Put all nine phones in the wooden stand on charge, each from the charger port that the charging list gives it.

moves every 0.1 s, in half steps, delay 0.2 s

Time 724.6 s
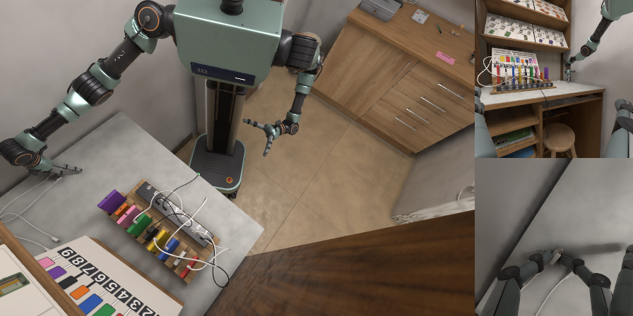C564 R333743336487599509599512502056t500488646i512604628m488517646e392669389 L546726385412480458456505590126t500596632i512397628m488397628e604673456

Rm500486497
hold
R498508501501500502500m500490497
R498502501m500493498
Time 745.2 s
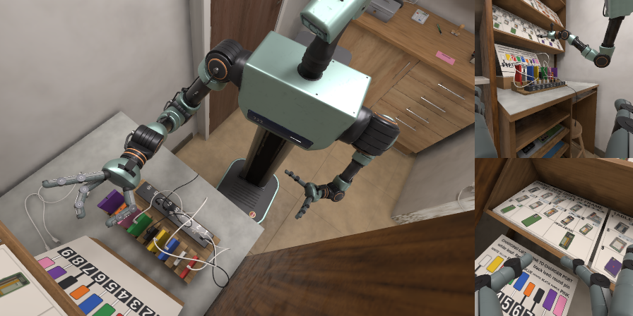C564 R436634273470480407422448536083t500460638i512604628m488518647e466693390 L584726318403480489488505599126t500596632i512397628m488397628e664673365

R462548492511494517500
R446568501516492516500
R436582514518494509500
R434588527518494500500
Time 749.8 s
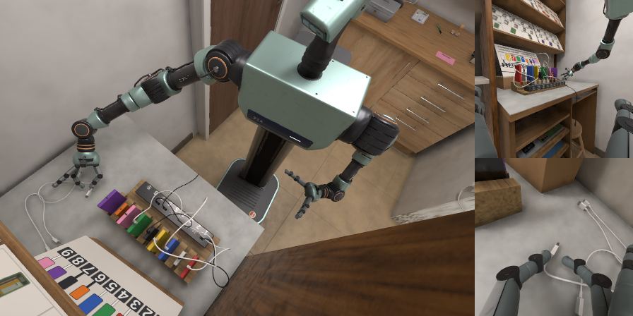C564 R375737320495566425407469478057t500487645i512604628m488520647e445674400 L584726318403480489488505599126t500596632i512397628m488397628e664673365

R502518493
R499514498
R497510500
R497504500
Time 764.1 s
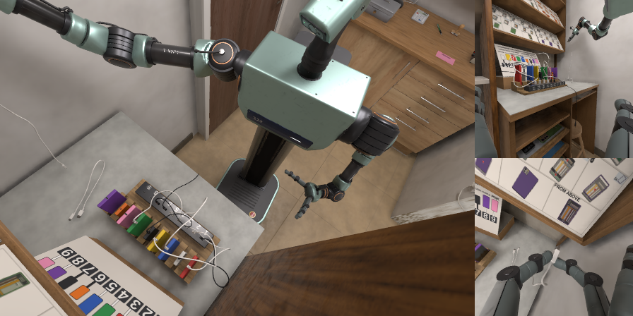C564 R350616339459568439409463520047t500490644i512604628m488506643e427631398 L584726318403480489488505599126t500596632i512397628m488397628e664673365

hold
hold
hold
hold
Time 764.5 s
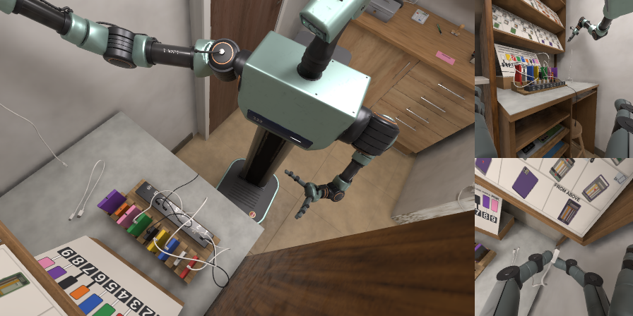C564 R350616339459568439409463520047t500490644i512604628m488506643e427631398 L584726318403480489488505599126t500596632i512397628m488397628e664673365

hold
hold
hold
hold
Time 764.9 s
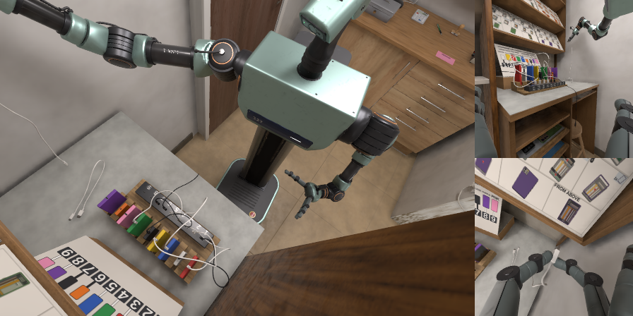C564 R350616339459568439409463520047t500490644i512604628m488506643e427631398 L584726318403480489488505599126t500596632i512397628m488397628e664673365

hold
hold
hold
hold
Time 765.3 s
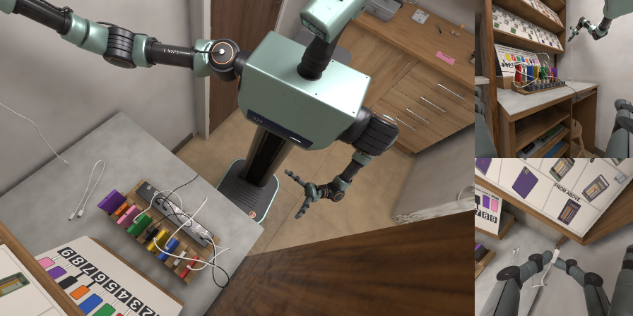C564 R350616339459568439409463520047t500490644i512604628m488506643e427631398 L584726318403480489488505599126t500596632i512397628m488397628e664673365

hold
hold
hold
hold
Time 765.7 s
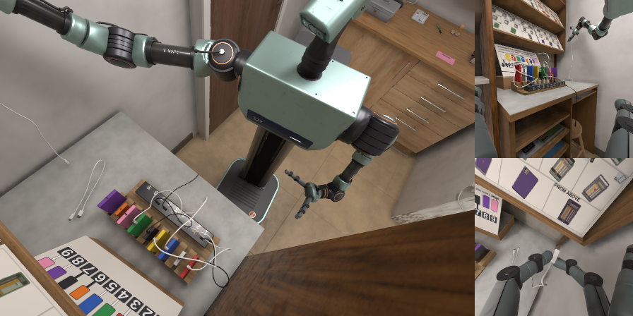C564 R350616339459568439409463520047t500490644i512604628m488506643e427631398 L584726318403480489488505599126t500596632i512397628m488397628e664673365

hold
hold
hold
hold
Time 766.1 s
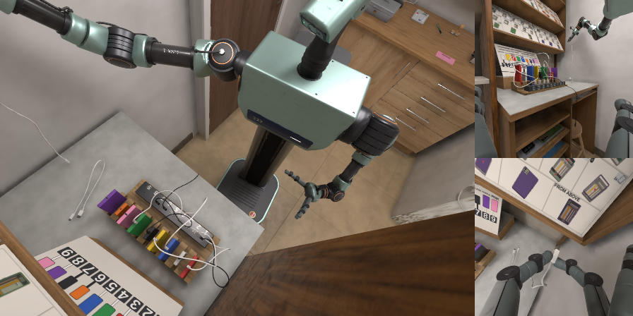C564 R350616339459568439409463520047t500490644i512604628m488506643e427631398 L584726318403480489488505599126t500596632i512397628m488397628e664673365

hold
hold
hold
hold
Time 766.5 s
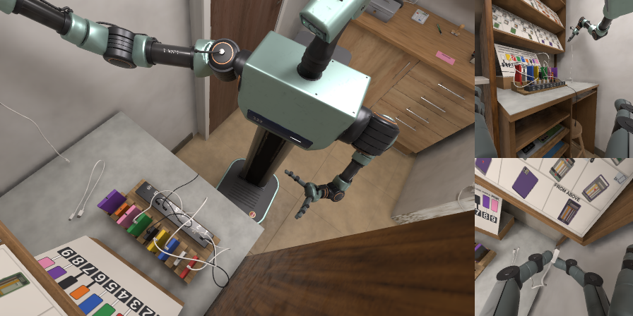C564 R350616339459568439409463520047t500490644i512604628m488506643e427631398 L584726318403480489488505599126t500596632i512397628m488397628e664673365

hold
hold
hold
R500482503498500501500
R498462504498500504500
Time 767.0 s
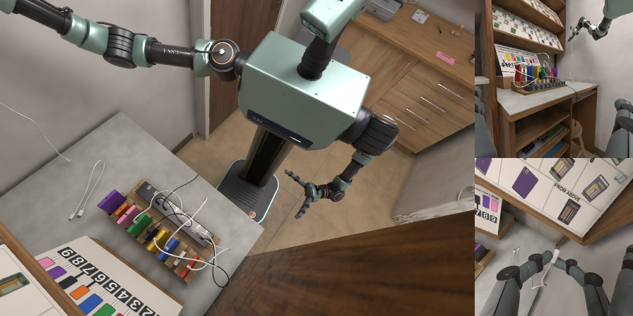C564 R350616339459568439409463520047t500490644i512604628m488506643e427631398 L584726318403480489488505599126t500596632i512397628m488397628e664673365

R508436501498496507500
R524416501499490511500
R551410517502482522500
R570418541502480527500
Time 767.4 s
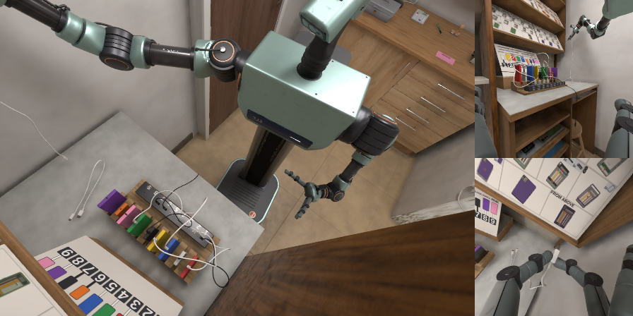C564 R350609340458566437410461519047t500490644i512604628m488506643e426628393 L584726318403480489488505599126t500596632i512397628m488397628e664673365

R553436576501496517500
R530444602497512503500
R531436597485516492500
R549428571476512486500
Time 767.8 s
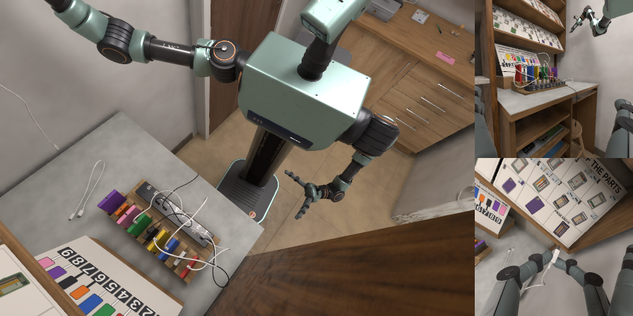C564 R361592348455560434415448510047t500490644i512604628m488506643e427624399 L584726318403480489488505599126t500596632i512397628m488397628e664673365

R574428530473502486500
R595436492475490489500
R605448470480482491500
R610458460481476490500
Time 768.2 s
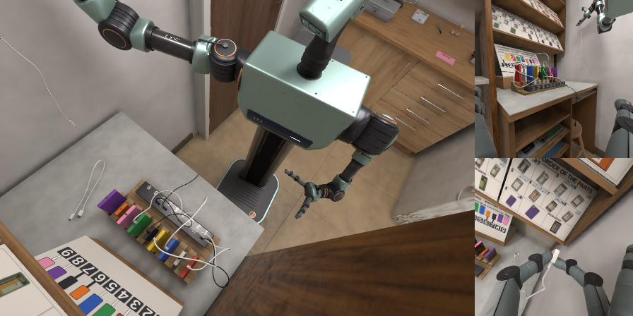C564 R371577364454553429413458525047t500490644i512604628m488506643e428619407 L584726318403480489488505599126t500596632i512397628m488397628e664673365

R615472459485474489500
R616484461491474486500
R618496464497472484500
R621504464502472483500
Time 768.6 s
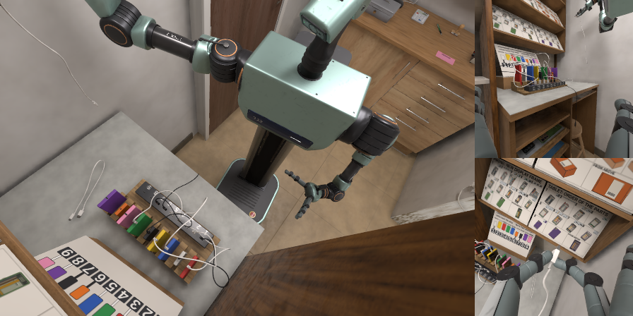C564 R391568357467546418408466518047t500490644i512604628m488506643e429618410 L584726318403480489488505599126t500596632i512397628m488397628e664673365

R619514468506472479500
R616524474511474478500
R617536478516476476500
R613542486519480473500
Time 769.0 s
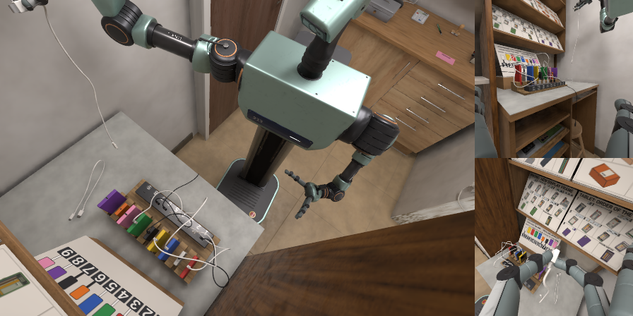C564 R417568350488547413403477501047t500490644i512604628m488506643e430619411 L584726318403480489488505599126t500596632i512397628m488397628e664673365

R610550492524482472500
R608558499530484470500
R603566505538490468500
R598572512543496467500
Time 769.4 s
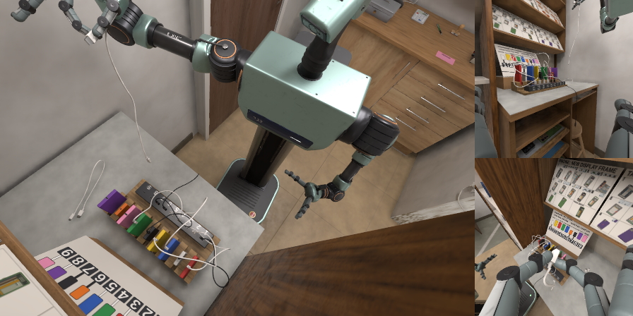C564 R445578346513559421402498483047t500490644i512604628m488506643e430619413 L584726318403480489488505599126t500596632i512397628m488397628e664673365

R591578515550502466500
R584582526557508466500
R575586531563516469500
R567590533569522474500
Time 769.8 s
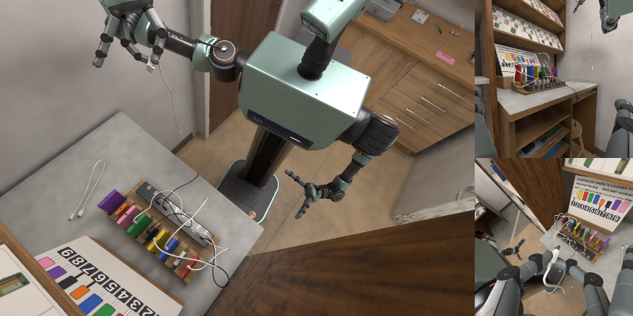C564 R464592348529573439404524483047t500490644i512604628m488506643e430620413 L584726318403480489488505599126t500596632i512397628m488397628e664673365

R555588535570524478500
R544588531570526481500
R539590528570524484500e509502529
R535592523564518486500
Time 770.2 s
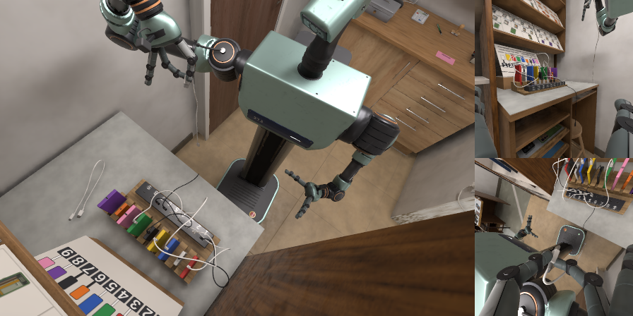C564 R481614357542588478413546518047t500490644i512604628m488506643e430623412 L584726318403480489488505599126t500596632i512397628m488397628e664673365

R525586508548508486500e511486529
R515578496533500486500e512486527
R511576488520496486500e506498511
R510584481510494484500e500512500
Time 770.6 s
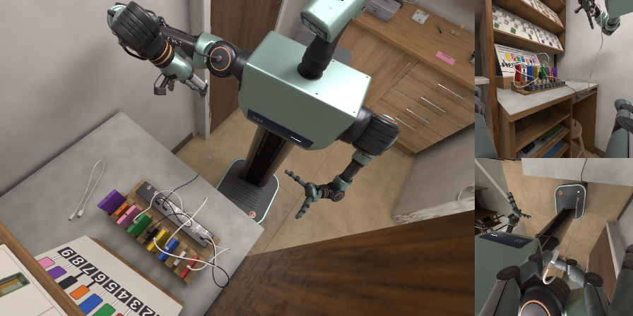C564 R488633362552584513423540549047t500490644i512604628m488506643e432622418 L584726318403480489488505599126t500596632i512397628m488397628e664673365

R504594476504494486500e498524501
R497606474498496491500e500550497
R491614476496502498500e503570497 Le500500500
R483614480498506507500e511570504
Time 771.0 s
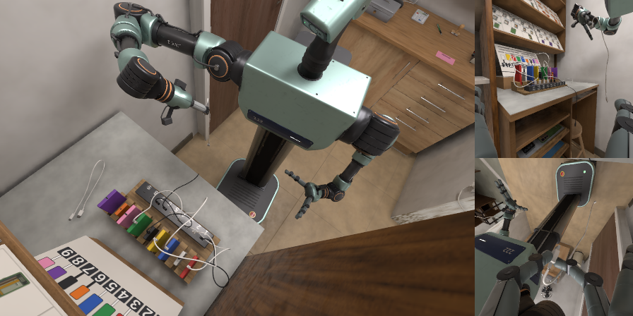C564 R490652358561575524426544551047t500490644i512604628m488506643e432625419 L585726318403480489488505599126t500596632i512397628m488397628e664673365

R474616485500512516500e516564507
R466614487504520523500e519558513
R457608486507528528500
R447604487510536531500
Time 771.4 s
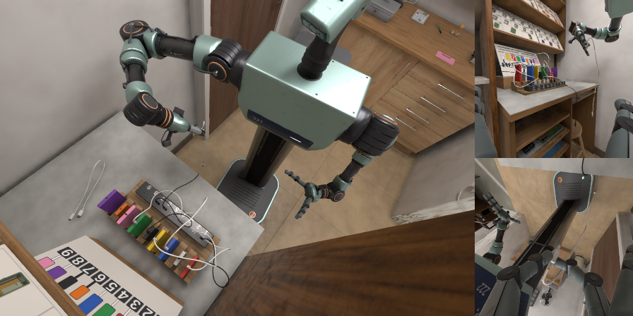C564 R486678354560577520427543553047t500490644i512604628m488506643e435641419 L584726318403480489488505599126t500596632i512397628m488397628e664673365

R438596484513544531500
R428590476513556525500
R420570460507562512500
R416538440496562493500
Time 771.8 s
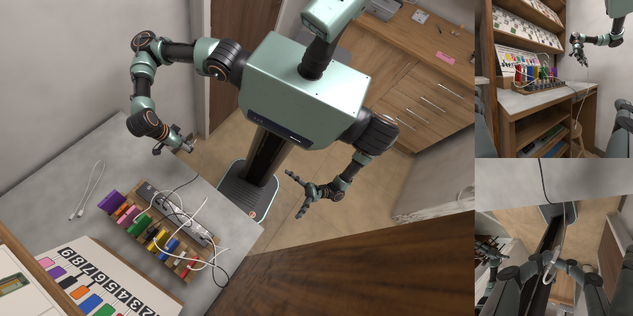C564 R476699352550586514435526571047t500490644i512604628m488506643e440652423 L584726318403480489488505599126t500596632i512397628m488397628e664673365

R415512423485558482500
R411496415476550481500
R415496417476540484500
R417510418476534486500
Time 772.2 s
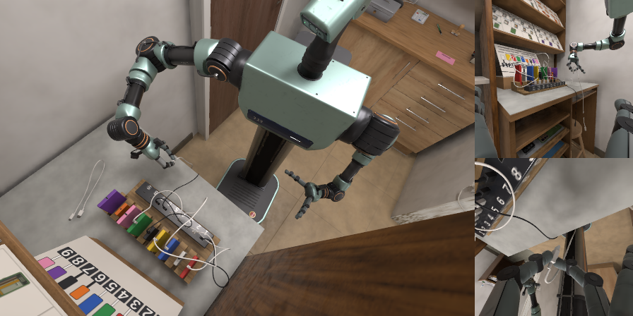C564 R456712339552585490478525594047t500490644i512604628m488506643e442656422 L584726318403480489488505599126t500596632i512397628m488397628e664673365

R431532420480526488500
R461558425490514491500
R489568436496506493500
R504556461
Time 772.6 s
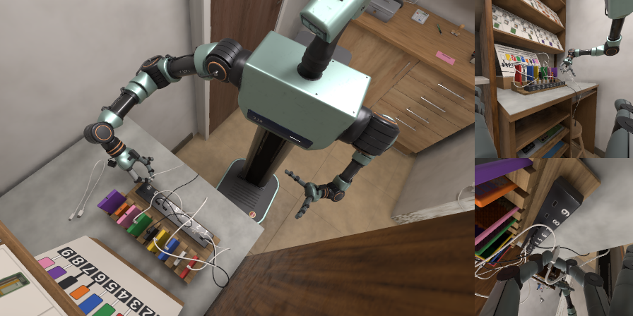C564 R438715321555575463506541591047t500490644i512604628m488506643e446670412 L584726318403480489488505599126t500596632i512397628m488397628e664673365

R506538479500498500500
R505516493
hold
hold
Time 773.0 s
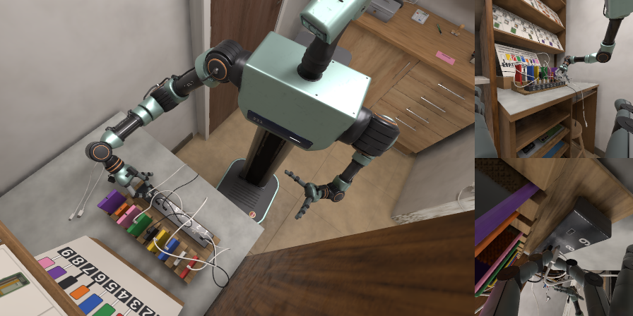C564 R437727312558572461509542590047t500490644i512604628m488506643e453683397 L584726318403480489488505599126t500596632i512397628m488397628e664673365

hold
hold
hold
hold
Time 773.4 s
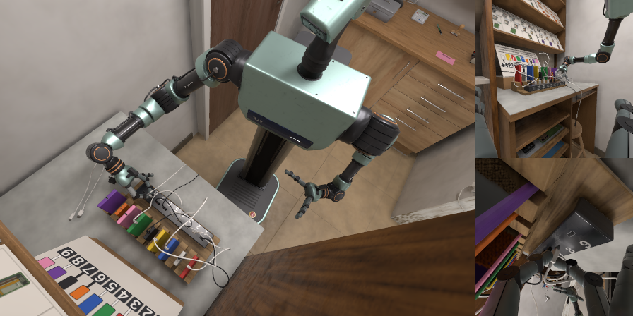C564 R437728311557572461509542590047t500490644i512604628m488506643e453683397 L584726318403480489488505599126t500596632i512397628m488397628e664673365

R500498500
hold
hold
hold
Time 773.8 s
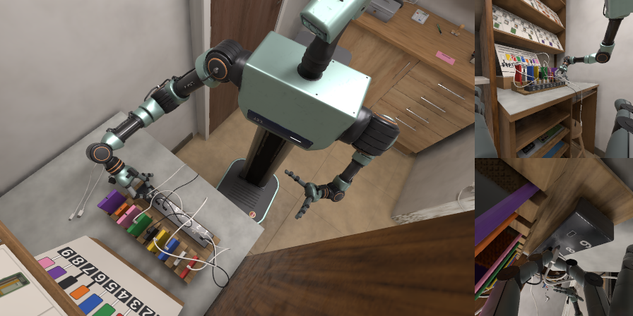C564 R437728311557572461509542590047t500490644i512604628m488506643e453683397 L584726318403480489488505599126t500596632i512397628m488397628e664673365

hold
R501498502
hold
hold
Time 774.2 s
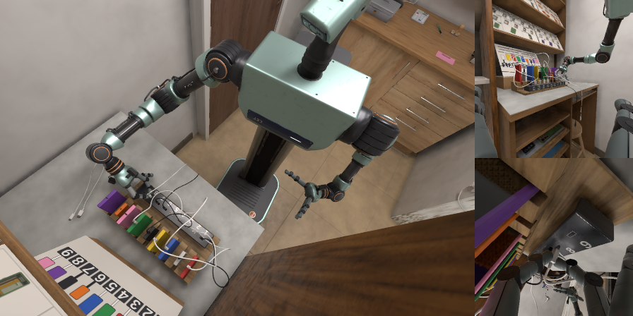C564 R437728311557572461509542590047t500490644i512604628m488506643e453683396 L584726318403480489488505599126t500596632i512397628m488397628e664673365

hold
hold
hold
hold
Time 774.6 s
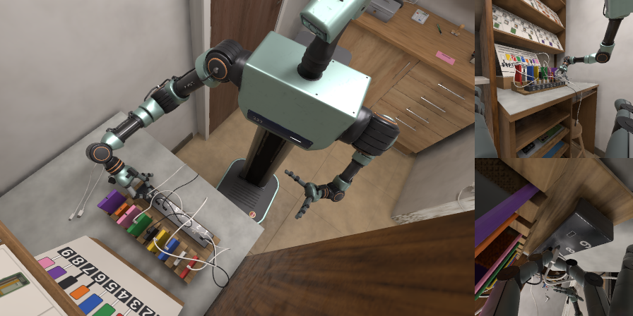C564 R437728311557572461509542590047t500490644i512604628m488506643e453683397 L584726318403480489488505599126t500596632i512397628m488397628e664673365

hold
hold
hold
hold
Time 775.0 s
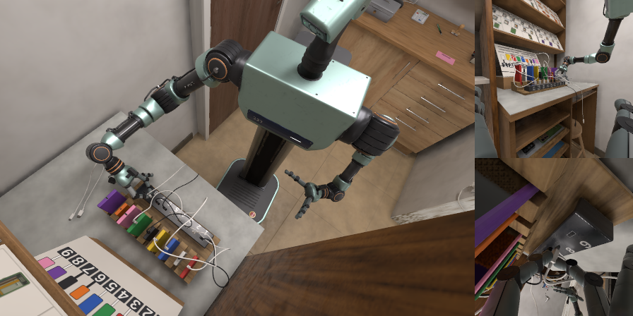C564 R437728311557572461509542590047t500490644i512604628m488506643e453683397 L584726318403480489488505599126t500596632i512397628m488397628e664673365

hold
hold
hold
hold
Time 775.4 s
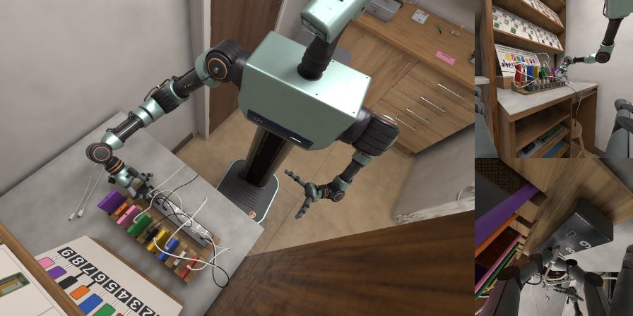C564 R437728311557572461509542590047t500490644i512604628m488506643e453683397 L584726318403480489488505599126t500596632i512397628m488397628e664673365

hold
hold
hold
hold
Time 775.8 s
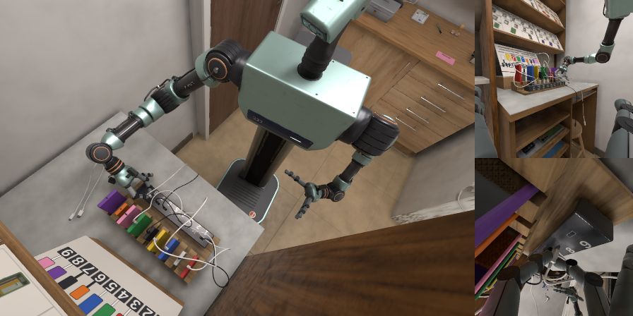C564 R437728311557572461509542590047t500490644i512604628m488506643e453683397 L584726318403480489488505599126t500596632i512397628m488397628e664673365

hold
hold
hold
hold
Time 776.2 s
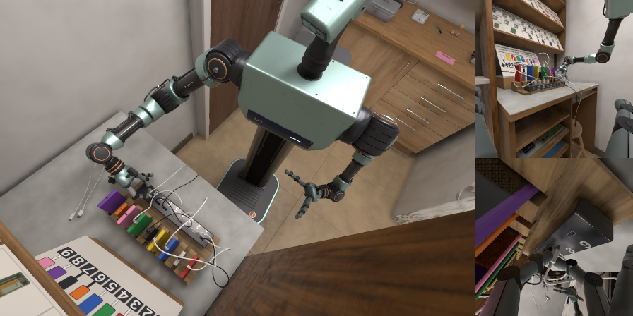C564 R437728311557572461509542590047t500490644i512604628m488506643e453683397 L584726318403480489488505599126t500596632i512397628m488397628e664673365

hold
hold
hold
hold
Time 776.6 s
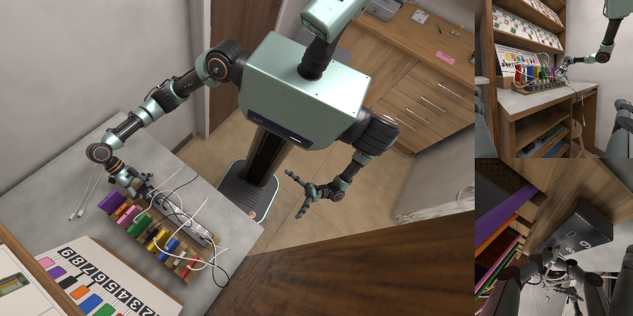C564 R437728311557572461509542590047t500490644i512604628m488506643e453683397 L584726318403480489488505599126t500596632i512397628m488397628e664673365

hold
hold
hold
hold
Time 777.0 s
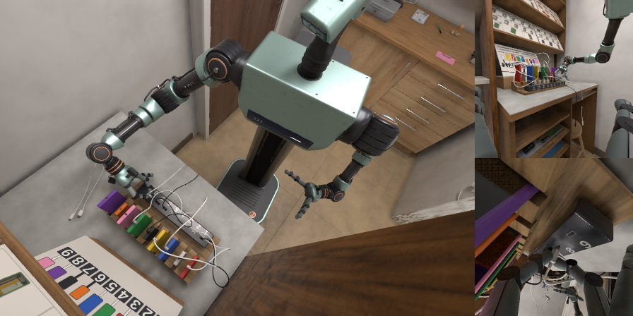C564 R437728311557572461509542590047t500490644i512604628m488506643e453683397 L584726318403480489488505599126t500596632i512397628m488397628e664673365

hold
hold
hold
hold
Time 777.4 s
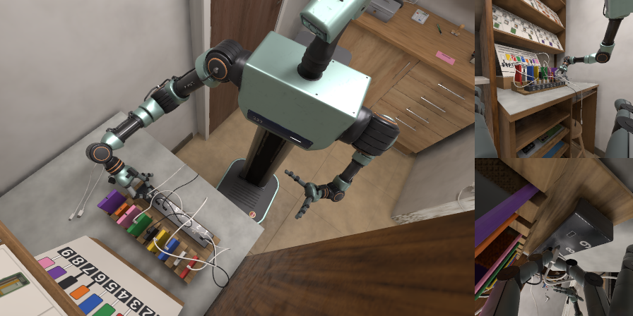C564 R437728311557572461509542590047t500490644i512604628m488506643e453683397 L584726318403480489488505599126t500596632i512397628m488397628e664673365

hold
hold
hold
hold
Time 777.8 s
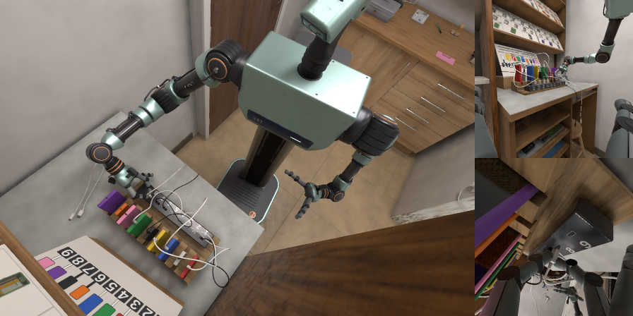C564 R437728311557572461509542590047t500490644i512604628m488506643e453683397 L584726318403480489488505599126t500596632i512397628m488397628e664673365

hold
hold
hold
hold
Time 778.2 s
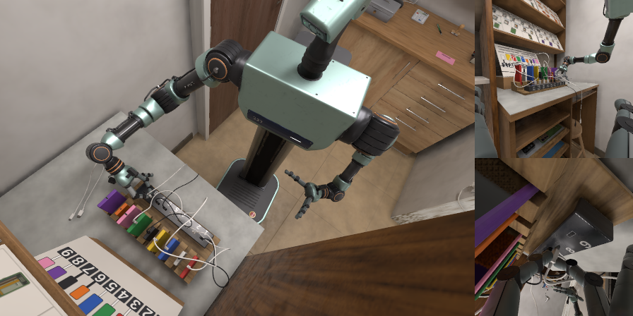C564 R437728311557572461509542590047t500490644i512604628m488506643e453683397 L584726318403480489488505599126t500596632i512397628m488397628e664673365

hold
hold
hold
hold
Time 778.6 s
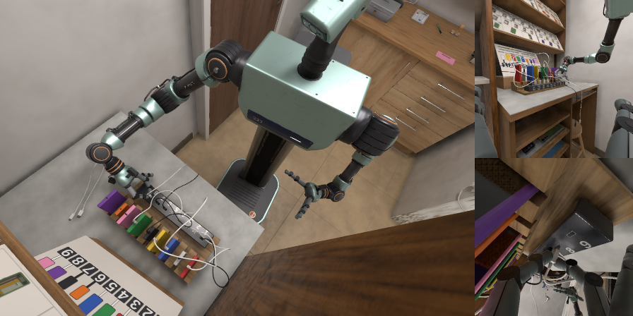C564 R437728311557572461509542590047t500490644i512604628m488506643e453683397 L584726318403480489488505599126t500596632i512397628m488397628e664673365

hold
hold
hold
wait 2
R500502497503500497500
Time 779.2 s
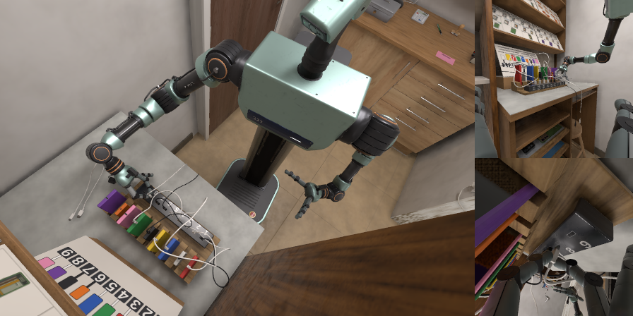C564 R437728311557572461509542590047t500490644i512604628m488506643e453683397 L584726318403480489488505599126t500596632i512397628m488397628e664673365

R501506494505500493500
R502506496
R502506499502500499500
R501506502
